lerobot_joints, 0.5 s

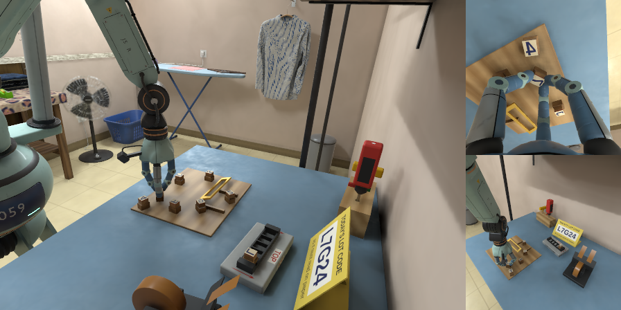R joints -31 29 122 -11 22 -84, 330 216 41, 0 0 -100, -58 82 0, 13, tips 0 -26 148, 7 5 147, -7 5 147. Torso joints 272. Base. Camera 769 -322 442, -35 85 -40, 91 41 5
{"j1.pos": -31.1, "j2.pos": 29.0, "j3.pos": 122.1, "j4.pos": -10.8, "j5.pos": 22.1, "j6.pos": -84.5, "grip.pos": 9, "thumb_x.pos": 0.0, "thumb_y.pos": -26.2, "thumb_z.pos": 147.8, "index_x.pos": 7.4, "index_y.pos": 5.0, "index_z.pos": 147.5, "middle_x.pos": -7.4, "middle_y.pos": 5.0, "middle_z.pos": 147.2, "t1.pos": 272.3, "forward.pos": 0.0, "left.pos": 0.0, "turn_left.pos": 0.0}

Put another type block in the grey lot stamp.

{"j1.pos": -28.7, "j2.pos": 23.9, "j3.pos": 117.9, "j4.pos": -7.9, "j5.pos": 30.7, "j6.pos": -78.3, "grip.pos": 0, "thumb_x.pos": 0.0, "thumb_y.pos": -15.9, "thumb_z.pos": 144.2, "index_x.pos": 2.9, "index_y.pos": -2.6, "index_z.pos": 143.6, "middle_x.pos": -2.9, "middle_y.pos": -2.3, "middle_z.pos": 143.6, "t1.pos": 272.3, "forward.pos": 0.0, "left.pos": 0.1, "turn_left.pos": 0.0}
